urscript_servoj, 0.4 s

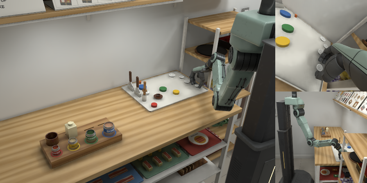R joints 30 27 86 22 -83 -35, 670 -238 25, 0 0 -100, 99 14 0, 40, tips 20 28 148, 31 86 149, 8 88 149, -14 48 79. Torso joints 638. Base. Camera -670 796 928, 79 -35 -51, -40 -92 2
servoj([0.5286, 0.4645, 1.5071, 0.3898, -1.4473, -0.6120])
rq_move(167)
set_thumb([0.020, 0.028, 0.148])
set_index([0.031, 0.086, 0.149])
set_middle([0.008, 0.088, 0.149])
set_ring([-0.014, 0.048, 0.079])
set_torso([0.638])
set_base([0.000, 0.000, 0.0000])

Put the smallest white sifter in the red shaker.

servoj([0.5283, 0.4607, 1.5040, 0.3896, -1.4381, -0.6150])
rq_move(162)
set_thumb([0.019, 0.026, 0.149])
set_index([0.031, 0.087, 0.150])
set_middle([0.008, 0.086, 0.150])
set_ring([-0.014, 0.048, 0.080])
set_base([0.000, 0.000, 0.0002])
